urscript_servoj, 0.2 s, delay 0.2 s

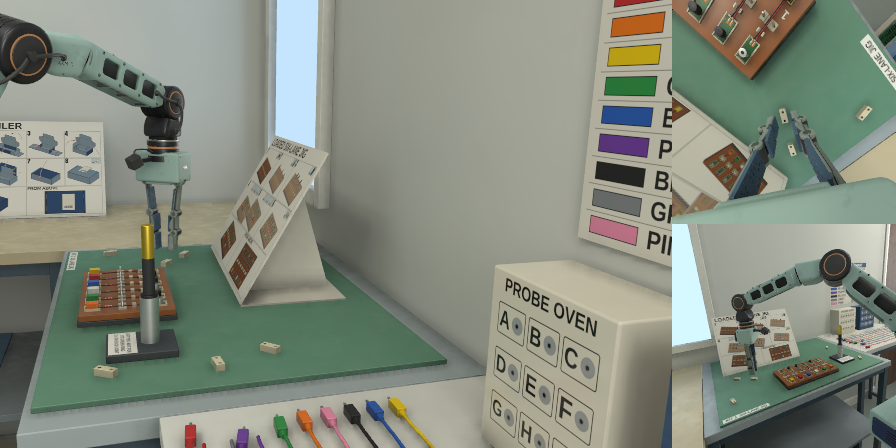R joints -28 42 20 68 -14 72 -11, 496 380 65, -1 -1 -100, -85 52 0, 24. Torso joints 256. Base. Camera 396 -974 374, 33 92 -20, 94 -33 3
servoj([-0.4902, 0.7401, 0.3415, 1.1906, -0.2391, 1.2597, -0.1949])
rq_move(211)
set_torso([0.256])
set_base([0.000, 0.000, 0.0000])

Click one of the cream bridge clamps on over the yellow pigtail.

servoj([-0.4959, 0.7497, 0.3334, 1.2008, -0.2413, 1.2289, -0.1674])
